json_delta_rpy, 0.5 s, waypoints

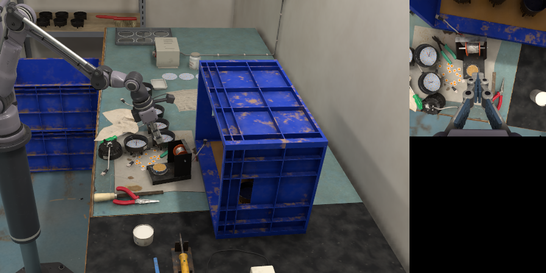R 524 -112 180, 33 6 -94, 15 -99 -1, 0. Camera 436 -1447 1086, 15 82 -55, 99 -14 6

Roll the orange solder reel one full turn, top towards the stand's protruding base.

{"arm": {"position": {"x": 21.1, "y": 13.7, "z": -13.6}, "rotation": {"roll": -0.7, "pitch": -0.2, "yaw": 2.5}}}
